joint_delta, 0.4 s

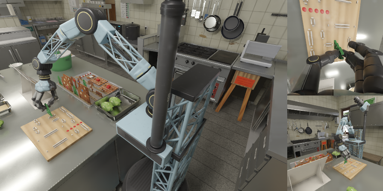R joints -17 44 9 86 14 55 -75, 712 361 162, -18 25 -95, 1 97 25, 1, tips 0 1 170, 30 48 179, 0 26 178, -30 48 179. Torso joints 568. Base. Camera -263 559 794, 51 -64 -57, -77 -64 3

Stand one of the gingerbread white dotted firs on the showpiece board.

R422551486438497492562499t500501500i500500500m500493498r500500500 B500500500
